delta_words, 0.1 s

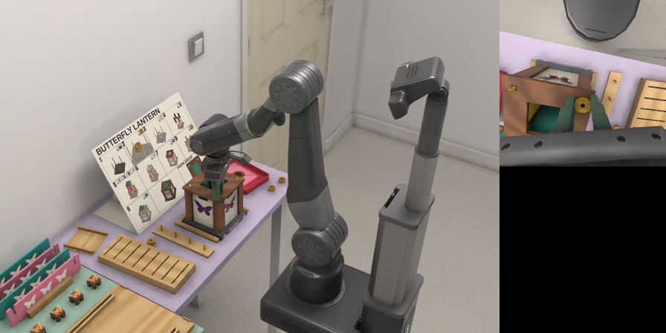R -86 1215 1526, 0 100 0, -26 0 -96, 22. Base. Camera 1378, 0 59 81, 100 -1 0

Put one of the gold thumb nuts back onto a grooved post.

R down 2 open 12 B500500500
